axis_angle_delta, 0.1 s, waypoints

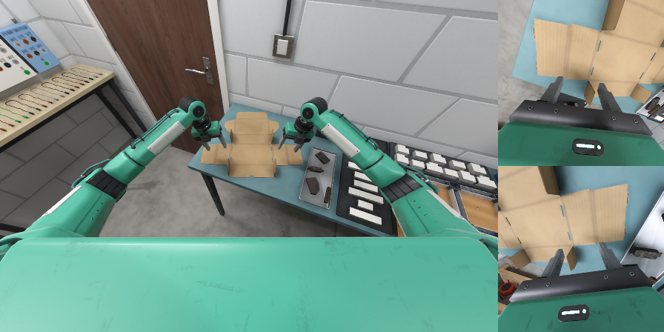R 608 -175 98, 0 24 -97, -2 -97 -24, 70. L 616 147 98, -1 -24 -97, 0 -97 24, 69. Base. Head 0 56. Camera 127 0 670, 56 0 -83, 0 -100 0

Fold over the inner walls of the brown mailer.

right position: 2.8 -5.0 -3.0; rotation: -1.00 0.02 0.00 7.9
left position: 2.9 4.9 -3.0; rotation: 1.00 -0.05 0.00 8.1
base: 0.0 0.0 0.0
head: -0.8 0.3
